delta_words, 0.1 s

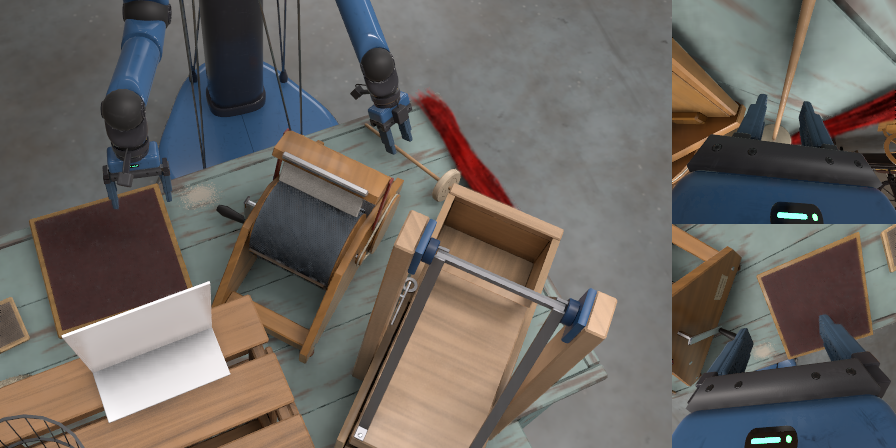R -277 1449 796, 5 96 -27, -98 -1 -21, 94. L 283 1650 1085, 33 88 -35, 72 0 70, 46. Camera 2336, 7 89 46, 100 -8 0

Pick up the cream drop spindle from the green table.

L right 7 down 19 near 8
